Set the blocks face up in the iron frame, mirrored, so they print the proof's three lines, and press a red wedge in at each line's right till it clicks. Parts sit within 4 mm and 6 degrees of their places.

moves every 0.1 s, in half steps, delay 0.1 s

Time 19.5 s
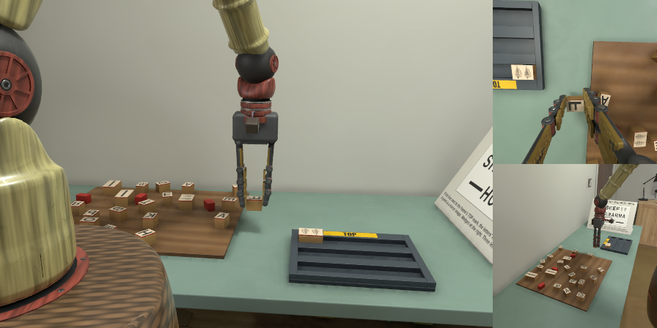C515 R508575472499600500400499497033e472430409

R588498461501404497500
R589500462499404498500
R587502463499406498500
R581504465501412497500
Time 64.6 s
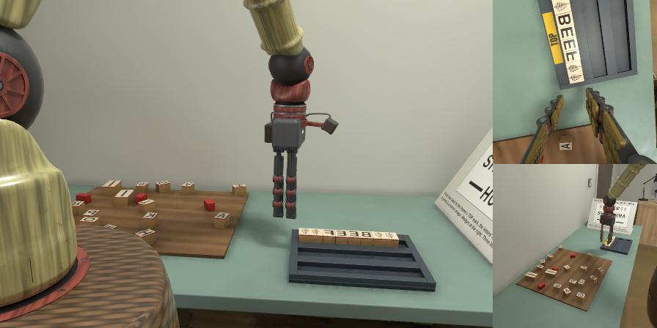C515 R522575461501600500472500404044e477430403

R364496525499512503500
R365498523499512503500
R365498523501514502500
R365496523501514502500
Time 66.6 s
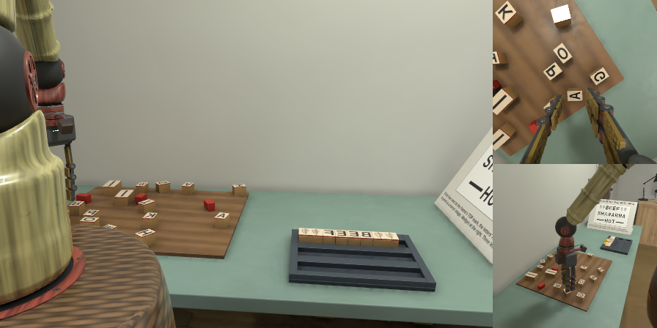C515 R394579486501600500433501425044e415433417

hold
hold
hold
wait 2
R506496499
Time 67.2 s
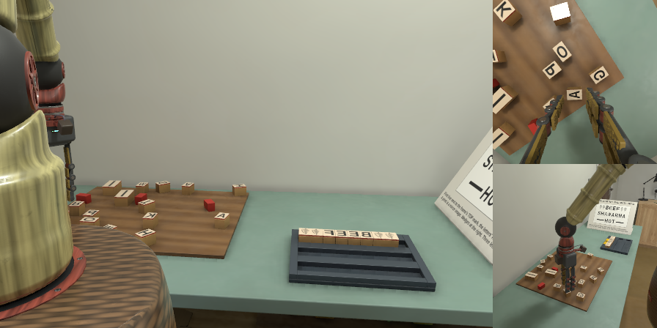C515 R393579486500600500434500425044e415433418

hold
hold
hold
R501510497
R499524498
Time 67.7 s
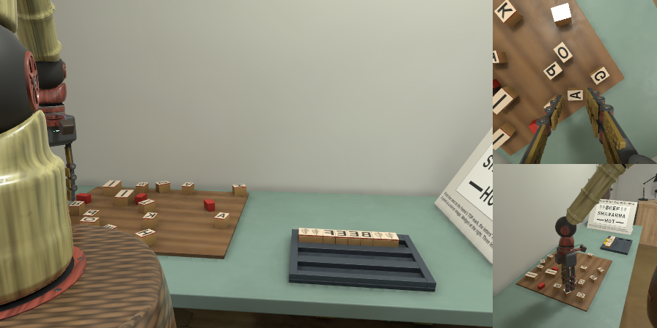C515 R394579486500600500434500425044e415433418

R499532498
R502528499
R503518498
R502508499
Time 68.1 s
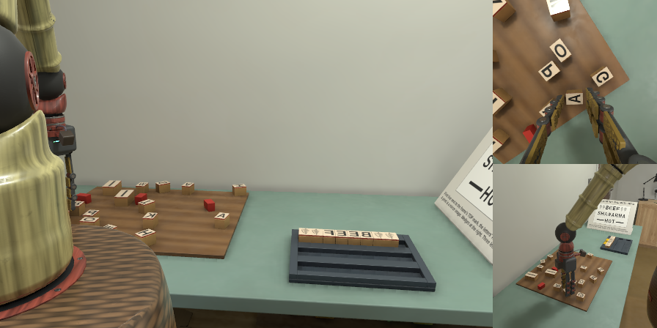C515 R393585486500600500434500425044e414436421

R502502499
hold
hold
R502498496500500500480
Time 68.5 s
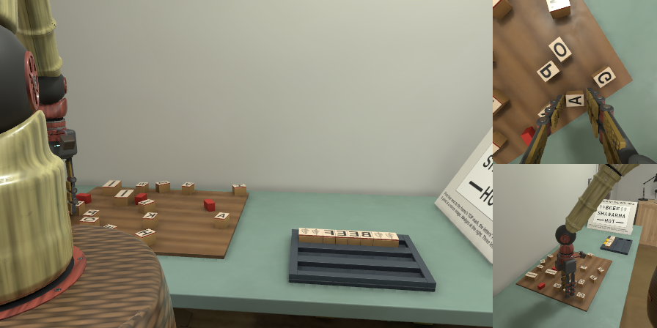C515 R393587486500600500434500425044e414437421

hold
hold
R502496499
hold
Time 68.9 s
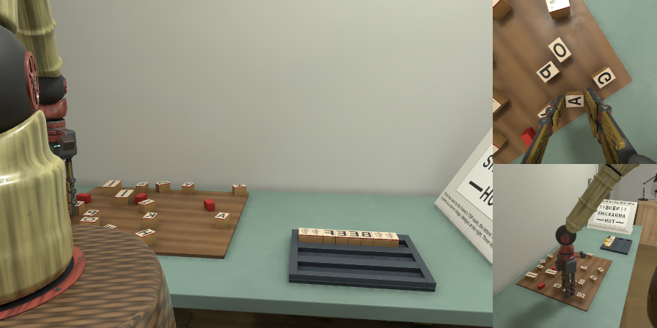C515 R393587486500600500434500425037e414437421

R502496499
hold
hold
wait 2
R502486499
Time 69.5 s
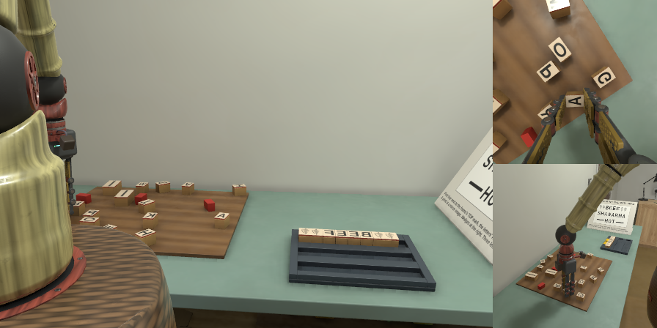C515 R393587486500600500434500425033e414437421

R503472498
R503452498
R509442495
R531450489498496501500
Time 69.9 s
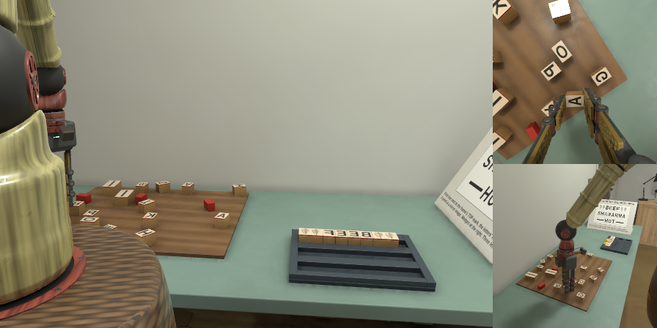C515 R394580486500600501434501425033e414434419

R561468478498492501500
R594484471500488500500
R620494463500486500500
R630496457499484498500
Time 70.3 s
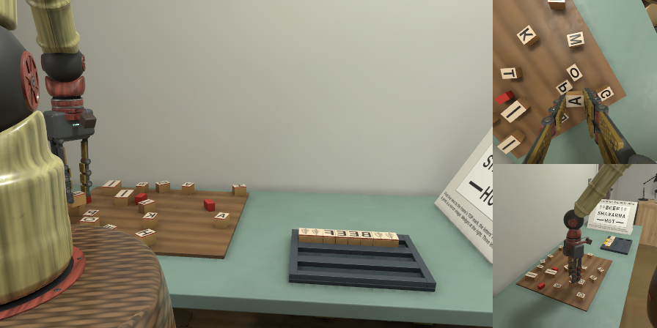C515 R409575481499600500439500421033e422428413

R632496456499484498500
R630496457499484498500
R630498457499484498500
R629500455499484498500
